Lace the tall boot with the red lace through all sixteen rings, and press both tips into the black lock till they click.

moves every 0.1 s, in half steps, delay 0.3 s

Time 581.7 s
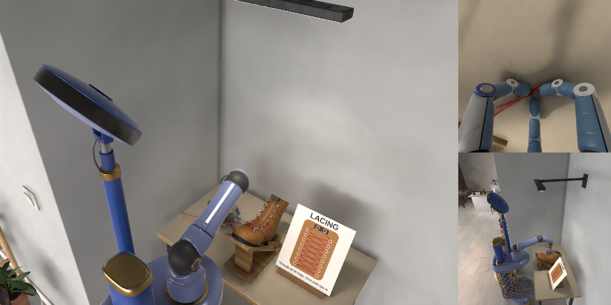C536 R506849589500600500551500586017t500484632i514508632m485509632e511736526

Rt500504500i496497500m504497500
R500502500t500504500i496498500m504498500
Rt500504500i496498500m504498500
Rt500504500i496498500m504498500
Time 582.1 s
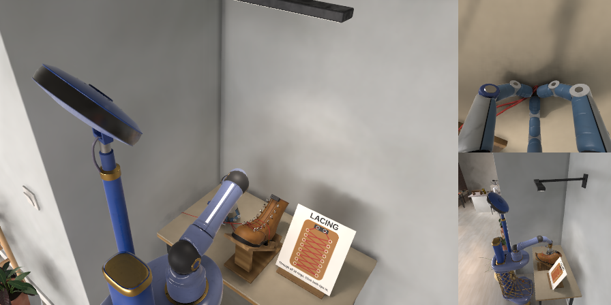C536 R506849589500600500551500586007t500488632i510506632m490506632e511736526

Rt500505500m504498500
Rt500505500i495497500m505497500
R500502500t500502499i498499499m502499499
Rt500504497i494496496m506497496
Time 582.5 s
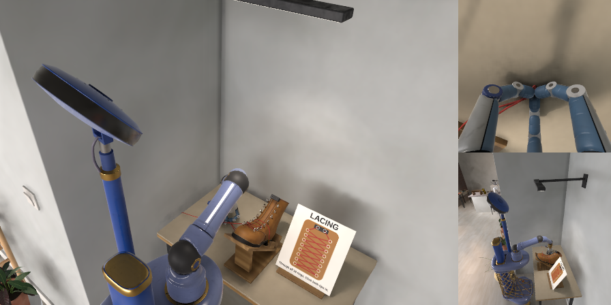C536 R506848589501600500551500586002t500491633i508505633m492505633e511735526

Rt500506495i493495494m507496494
R500502500t500506496
hold
R500500500
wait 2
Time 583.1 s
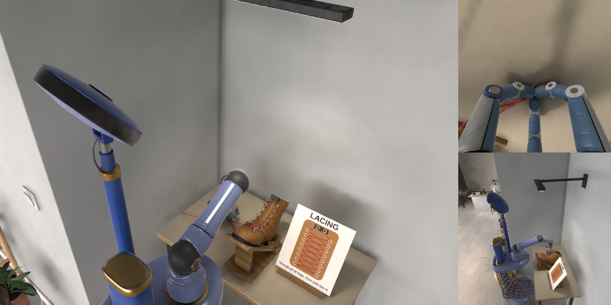C536 R506848589500600499551500586001t500492634i507505634m492504634e511735526

R499488502
R495476506
R483480519
R473492532
R468498538
R468500536
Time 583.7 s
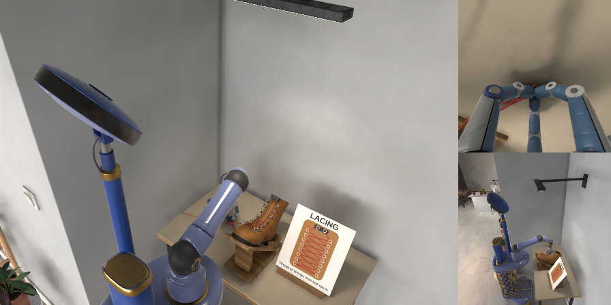C536 R504845591500600500551500586001t500492634i507505634m492504634e510734526

R468500536
R468500536
R468498538
R468498536
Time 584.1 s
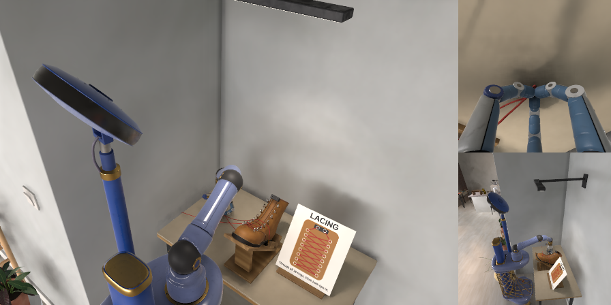C536 R498845598500600499551501586001t500492634i507505634m492504634e504739531

R472498533
R476500529
R486500518
hold
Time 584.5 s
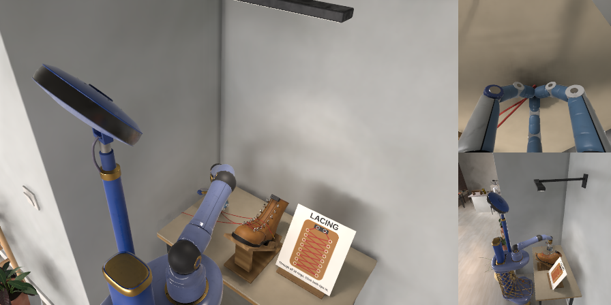C536 R491844606500600499551501586001t500492634i507505634m492504634e498744535

hold
hold
hold
hold
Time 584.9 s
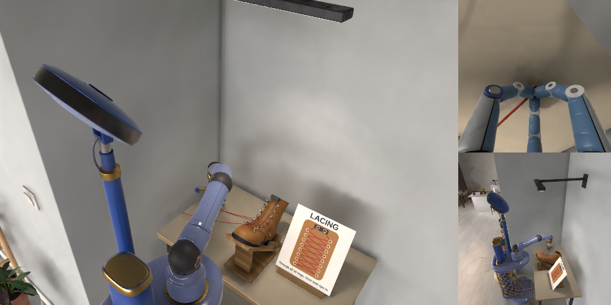C536 R489844608500600499551500586001t500492634i507505634m492504634e496746537

hold
hold
hold
R492500507
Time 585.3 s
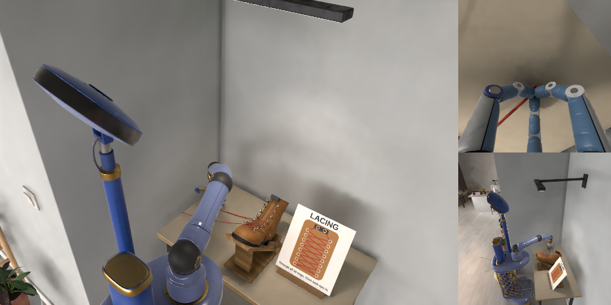C536 R489844608500600500551500586001t500492634i507505634m492504634e496745537

R485502513
R480502515
R481502518
R481502518
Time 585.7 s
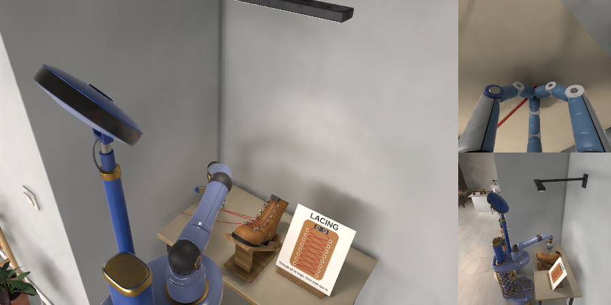C536 R487844610500600499551500586001t500492634i507505634m492504634e494747537

R485502515
R490502508
hold
hold
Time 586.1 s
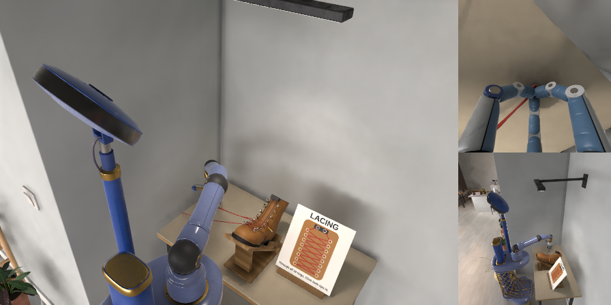C536 R484845613500600499551501586001t500492634i507505634m492504634e490750539

hold
hold
hold
R502496501t500503497i496497496m505498496
